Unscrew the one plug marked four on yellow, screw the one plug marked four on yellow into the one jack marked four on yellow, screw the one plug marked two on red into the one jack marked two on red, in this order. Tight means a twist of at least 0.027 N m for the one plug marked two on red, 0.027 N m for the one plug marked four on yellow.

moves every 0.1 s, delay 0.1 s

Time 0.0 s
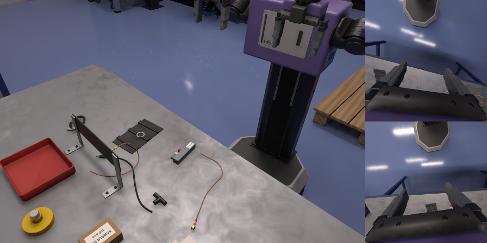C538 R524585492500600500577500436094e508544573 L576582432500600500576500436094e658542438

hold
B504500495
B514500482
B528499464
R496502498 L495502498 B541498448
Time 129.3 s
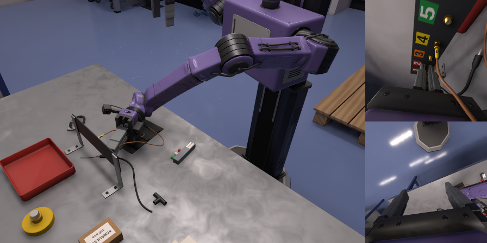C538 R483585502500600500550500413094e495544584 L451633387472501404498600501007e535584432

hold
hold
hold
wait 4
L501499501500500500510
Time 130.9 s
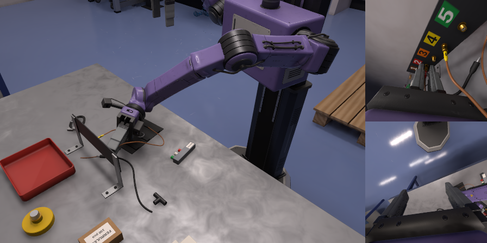C538 R483585502500600500550500413094e495544584 L452634387466527410463584539014e539576426

L498501502556500552500e541470448
L498500502557500552500
L498500503557500552500e552491441
L498499503557500552500
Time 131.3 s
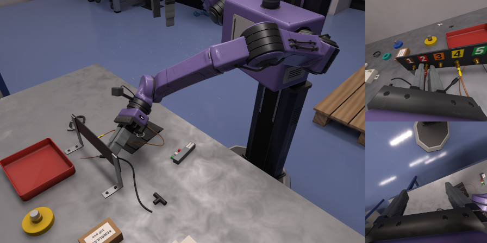C538 R483585502500600500550500413094e495544584 L451634388446548430433526569014e552568410

L498499503557501552500e556525440
L499499502547501544485
L501500501531501529500
hold
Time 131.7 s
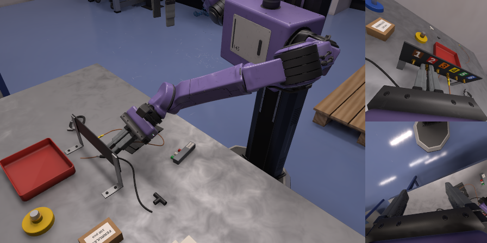C538 R483585501499600500550500414094e495544584 L451634388422544456438455565007e568576394

hold
L500500502492500492500
L500501501475500476500
L501501500459501461500e458469543
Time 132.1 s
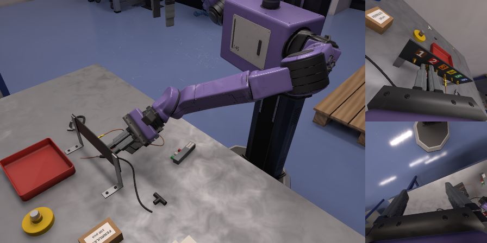C538 R483585501499600500550500413094e495544584 L451634388426547452434467568007e567574395

L501501500449501452500
L502500500445501448500e449489557
L502500499444501447500
L502499499444502447500e453517556
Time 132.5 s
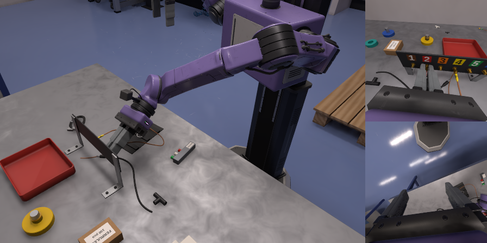C538 R483586502500600500550500413094e495544584 L451634388450547427434535567007e550568412

L502498499444502446500
L501498499444501446500e464537548
L501497500444501446500
L501497501453500455500
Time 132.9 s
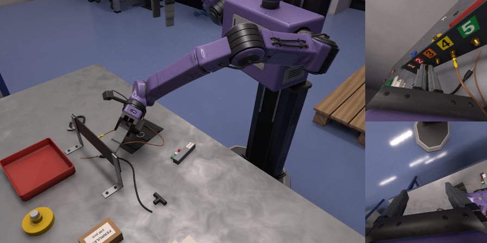C538 R483585502500600500550500413094e496544584 L451633387470518407474593527007e538578428

L500498501469500470500
L500498501484500485500
hold
hold
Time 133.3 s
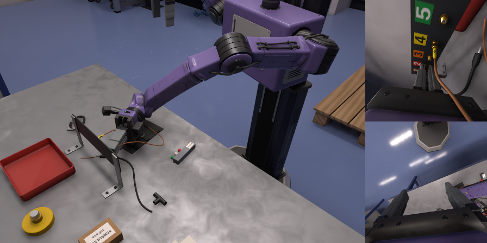C538 R483585502500600500550500413094e495544584 L451633387472501404499600501007e535584433

hold
L501499501500500500510
L501499501500500500507
hold
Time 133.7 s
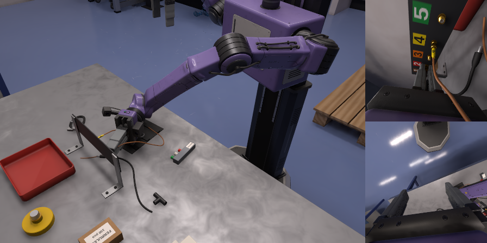C538 R483585502500600500550500413094e495544584 L451633387472500404500600500017e535584433

hold
L500500499503500502500e501500494
L500501499517500516500
L500502499533500531500
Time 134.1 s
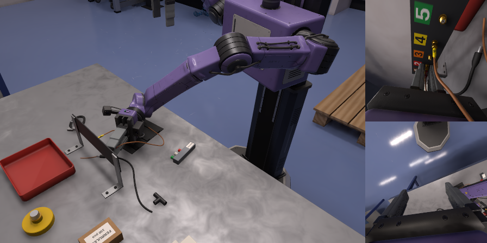C538 R483585502500600500550500413094e495544584 L451633387472503404497600504014e535583432

L500502500546500544500e522463468
L500502501553500550500
L499501502556500552500e538465450
L498500503557500552500
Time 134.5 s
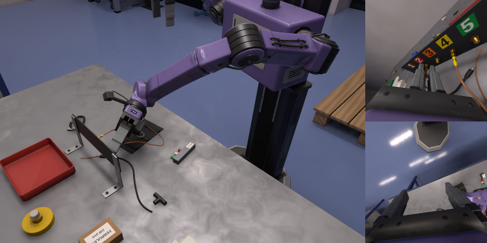C538 R483585502500600500550500413094e495544584 L451634387462534414451571550014e543572421

L498500503557500552500e549484442
L498500503557500552500
L498499503557501552500e555514439
L498499503554501550485
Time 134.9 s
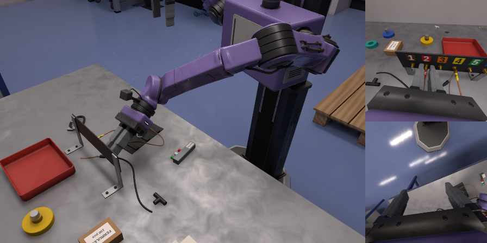C538 R483585502500600500550500413094e495544584 L451634388436549441430496572014e558568404

L500499502540501536500
L499499502523501521500
L500499502
L500500502500500500500
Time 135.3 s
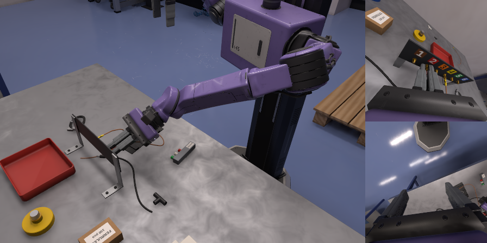C538 R483585501500600500550500413094e495544584 L451634388420544458440451563007e568575393

L500500502484500485500e484485516
L500501501467501469500
L501501500453501456500e453472551
L501500499446501450500e448482558
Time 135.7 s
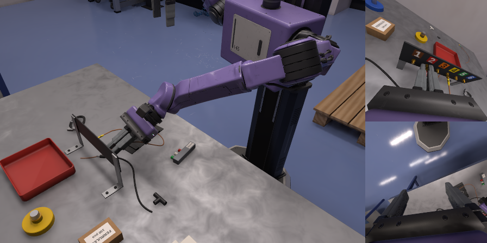C538 R483585502499600500550500413094e495544584 L451634388433550445431484571007e560569401

L501500499444501448500
L501499499444502447500e451511558
L501499499444502446500
L501498499444501446500e461534551
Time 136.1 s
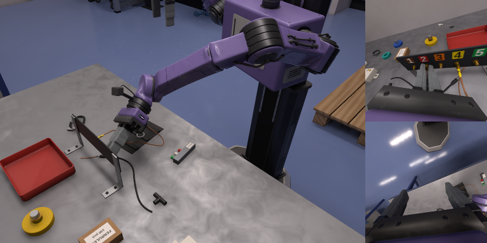C538 R483585502499600500550500413094e495544584 L451634387459539417445562556007e545570420

L501498499443501446500
L500497500446501449500e475543536
L500497501461500462500
L500498501477500478500
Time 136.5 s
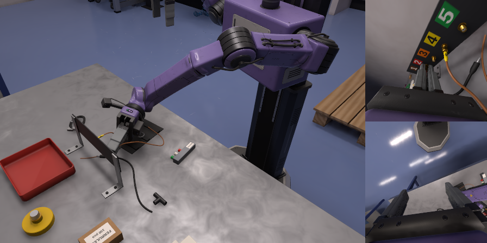C538 R483585502500600500550500413094e495544584 L451633387472505404492599508007e535582432

hold
hold
hold
hold
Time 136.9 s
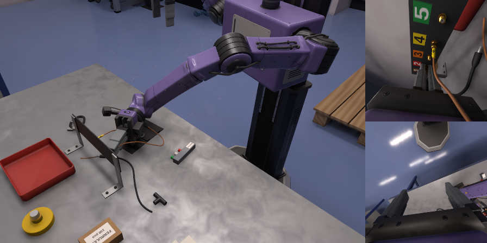C538 R483585502500600500550500413094e495544584 L451633387472500404500600500007e535584433

L500499501500500500510
L500499501500500500507
hold
hold
L501501499509500508500
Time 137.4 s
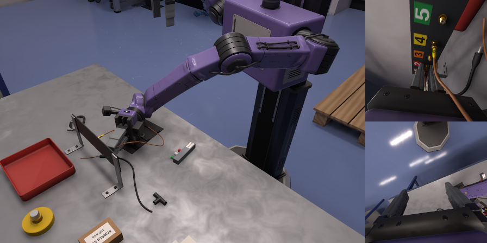C538 R483585502500600500550500413094e495544584 L451633388472500404500600500014e535584434

L501502499525500523500e509478486
L500502499541500538500
L500501501551500548500e526460462
L499501502555500551500
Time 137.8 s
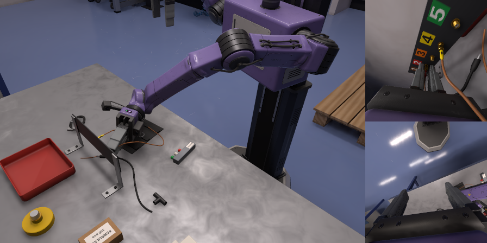C538 R483585502500600500550500413094e495544584 L451634387469518406475593526014e539575428

L498501502556500552500e541467448
L498500503557500552500
L498500503557500552500e550489441
L498499504557500552500
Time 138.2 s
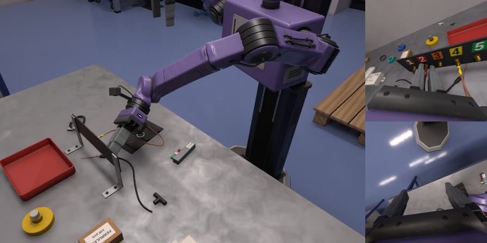C538 R483585502500600500550500413094e495544584 L451634388450546427435537567014e552566412

L498500503557501552500e555523438
L499499502548501544485
L500500501532501529500
hold
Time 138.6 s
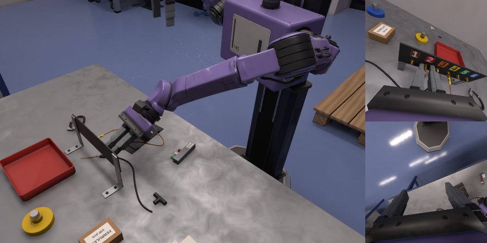C538 R483585501499600500550500414094e495544584 L451634388424546454436460566007e567573395

hold
L500500502492500493500
L500500501474500476500e474477527
L501500500458501462500
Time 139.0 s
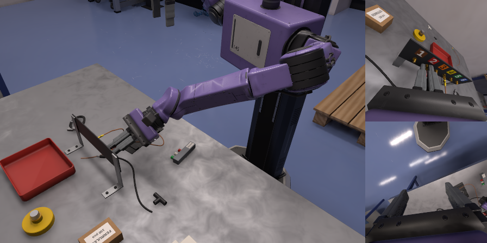C538 R483585501500600500550500413094e495544584 L451634388422545456438454564007e566572396

L501500499448501452500e450476557
L501500499445501449500
L501499499444501447500e450505561
L501499499444501447500
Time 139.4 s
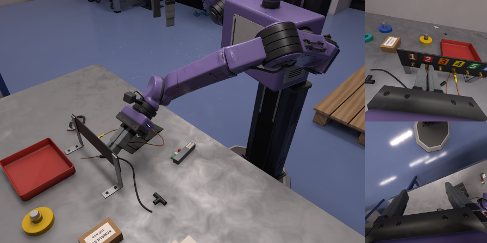C538 R483585502499600500550500413094e495544584 L451634388447548430432525569007e550566414

L501498499444501446500e459530552
L501497499444501446500
L501497500444501446500e471545539
L500497501453501455500
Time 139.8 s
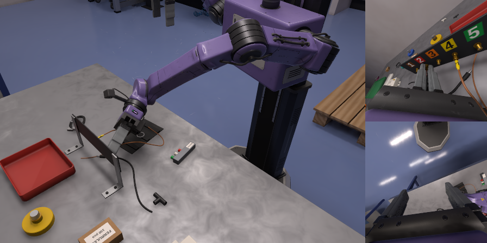C538 R483585502500600500550500413094e495544584 L451634387469523408467589533007e537577430

L500497501469501470500
hold
hold
L500499501
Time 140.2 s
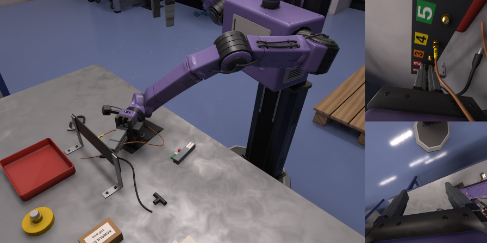C538 R483585502500600500550500413094e495544584 L451633387472501404500600501007e535583434

hold
hold
L500499501499500500510
L500499501499500500507
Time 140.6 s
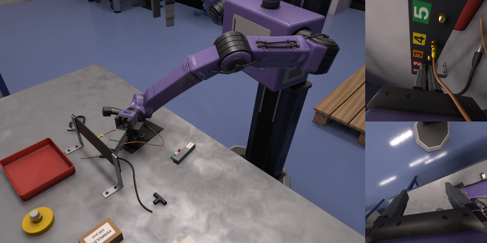C538 R483585502500600500550500413094e495544584 L451633387472500404500600500016e535583434

hold
hold
L501501499510500509500
L501502499526500524500e509478485
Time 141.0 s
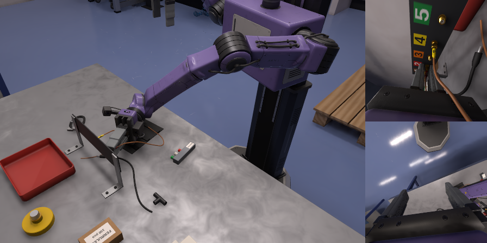C538 R483585502500600500550500413094e495544584 L451633387471503404496600504014e535583434

L500501499541500538500
L500501501551500547500e526458463
L499501502555500551500
L499501503557500552500e540466449
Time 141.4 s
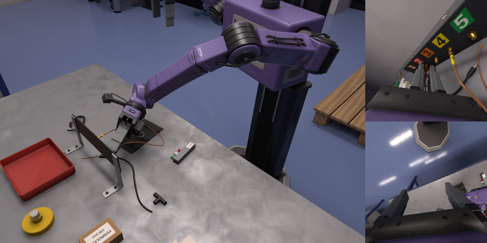C538 R483585502500600500550500413094e495544584 L451634387464531412457578545014e541572425

L498501503557500552500
L498500503557500552500e550488441
L498500503557500552500
L498499503557501552500e555522436
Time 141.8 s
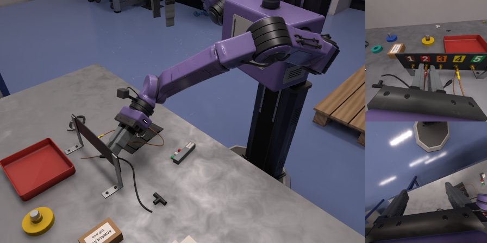C538 R483585502500600500550500413094e495544584 L450634388436549441430495572014e556566408

L499499502548501544485
L500499501531501528500
L501499500515501514500
hold
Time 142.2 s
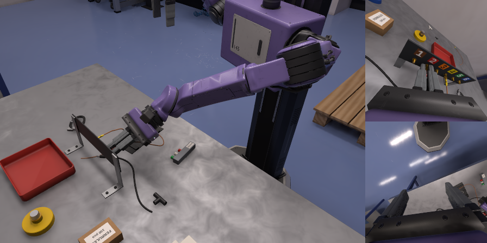C538 R483585501499600500550500414094e495544584 L451634388421544458439451563007e567573395

hold
hold
hold
L500500501483500485500
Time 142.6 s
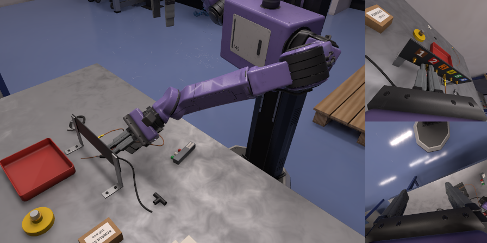C538 R483585501500600500550500413094e495544584 L451634388420544458440450562007e568573394

L500500500466500469500e465472539
L501500499451500455500
L501500499446501449500e449483561
L501499499444501448500
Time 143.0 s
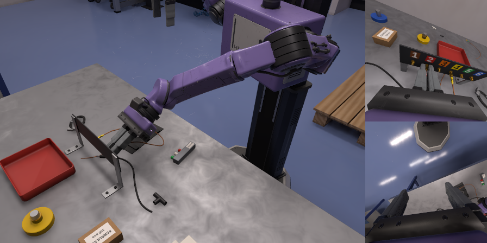C538 R483585502499600500550500413094e495544584 L451634388440550438430505571007e555565408

L501499499444502447500e453514557
L501498499444502447500
L501498499444501447500e463536548
L501497499444501447500
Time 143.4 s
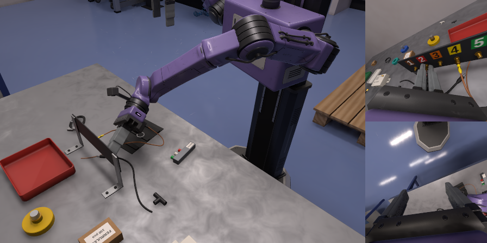C538 R483585502500600500550500413094e495544584 L451634387464531412455577546007e541571426

L500497500447501449500
L500497501461500462500
L500498501477500478500e492521512
hold
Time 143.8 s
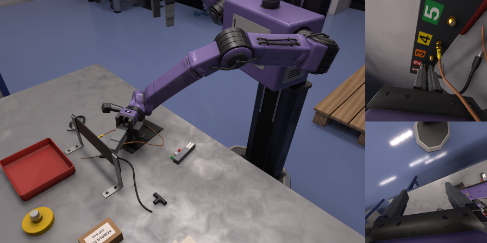C538 R483585502500600500550500413094e495544584 L452633387472502404497600503007e534582435

hold
hold
hold
L500499501500500500510
L500499501500500500507
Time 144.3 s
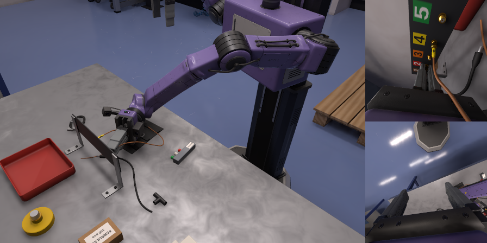C538 R483585502500600500550500413094e495544584 L452633387472500404500600500007e534583435

hold
L500500500
L500500499502500502500
L500501499514500513500
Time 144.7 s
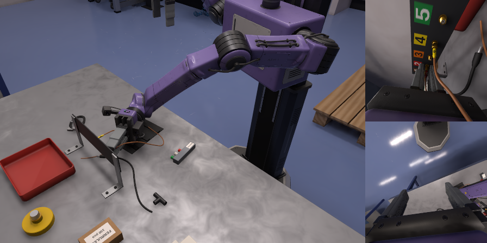C538 R483585502500600500550500413094e495544584 L451633387472501404499600501014e534583435

L500501499528500526500e510475484
L500501500539500536500
L500502501544500541500e523462469
L500502502546500543500
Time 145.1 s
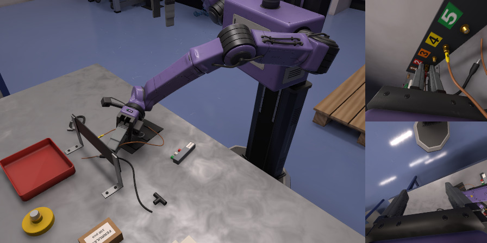C538 R483585502500600500550500413094e495544584 L451634387467526410463585538014e538574429

L499501502545500541485e531469461
L499500502533500530500
L499499502520500517500
hold
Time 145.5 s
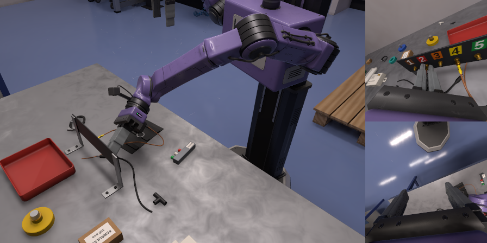C538 R483585501500600500550500413094e495544584 L451634387455543421441552562007e546566420

L500499501502500502500
hold
hold
hold
L500499500494500495500
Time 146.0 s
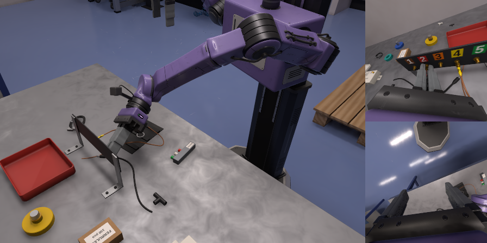C538 R483585502500600500550500413094e495544584 L451634387455544422440550563007e547566419

L500499500489500491500
L500499500485500487500
L500499500484500486500
L500499500484501485500e489511512
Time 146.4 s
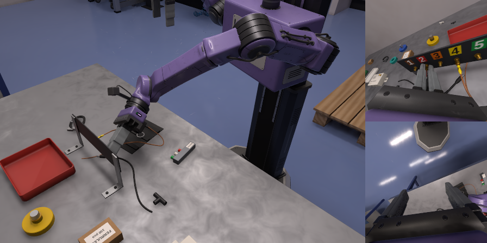C538 R483585502500600500550500413094e495544584 L451634387461538416447566554007e544568423

L500499500484501484500
L500499500483501484500
L500499500484500485500
L500499500488500489500
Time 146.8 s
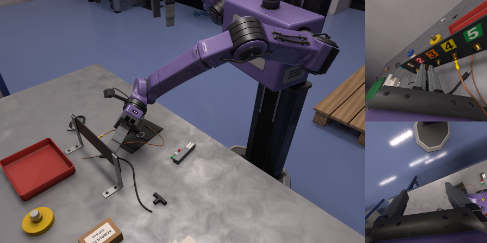C538 R483585502500600500550500413094e495544584 L451634387465530411459580543008e540572427

hold
hold
hold
hold
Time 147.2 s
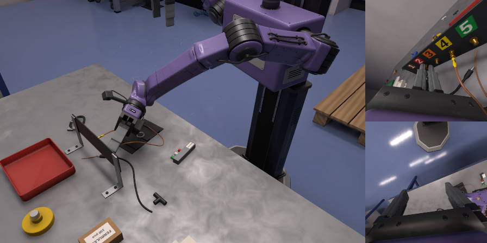C538 R483585502500600500550500413094e495544584 L451633388467527410463585538008e539573429

hold
hold
L501500499
L501500498
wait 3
L501500498500500500512
hold
L500501499
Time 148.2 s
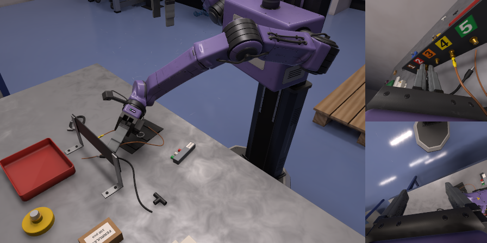C538 R483585502500600500550500413094e495544584 L451633387467526410463585538020e539573428

hold
hold
hold
hold
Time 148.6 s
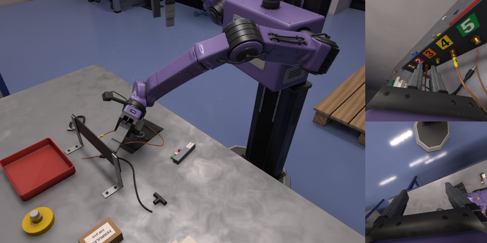C538 R483585502500600500550500413094e495544584 L451634387467526410463585538020e539573428

hold
L500500500506500506500
L500500501512500511500
L500500500517500516500e511488484
L501500500519500517500
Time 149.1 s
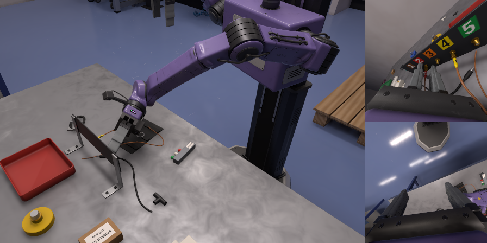C538 R483585502500600500550500413094e495544584 L451634387465530411458579544020e541571426

L500500500519500518500
L500500501519500518500
L499501501519500518500e515490481
L499500501520500518500
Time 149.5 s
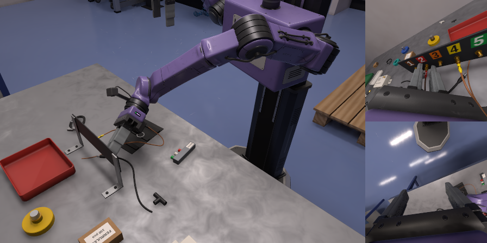C538 R483585502500600500550500413094e495544584 L451634387458540419444559558020e545567421

L499501501520500518500
L500500500520500518500
L500500500519500518500e517496479
L500500501519500518500
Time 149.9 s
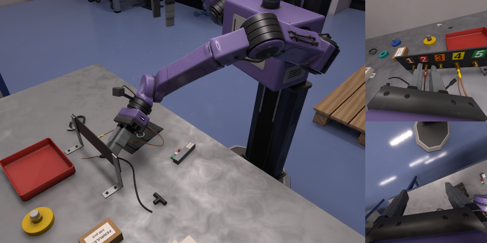C538 R483585502500600500550500413094e495544584 L451634387449547428435533568020e550564415

L499500501519500518500
L500499501518500517506
L505493505514500512500
L510486510508501507500e518489489
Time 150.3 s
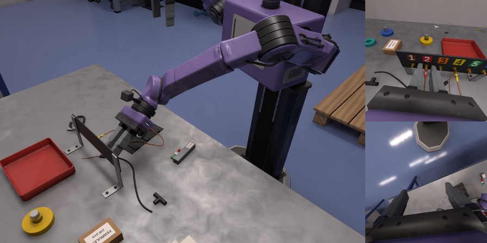C538 R483585502500600500550500413094e495544584 L451634388440550437431506572026e556564409

L516476516e519482494
L520467519501500501540e521477497
L522457520500500500540e524472501
L523450521500500500524e527469503
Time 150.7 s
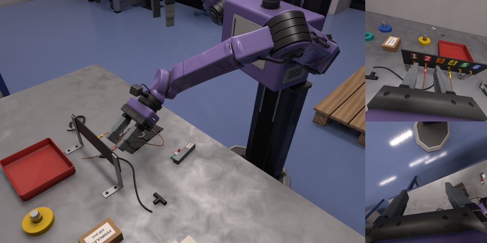C538 R483585502500600500550500413094e495544584 L456627392437550440431499572066e562557407

L522444520e529469505
L521442519e529470506
L519442517e528473507
L517445516e525477507
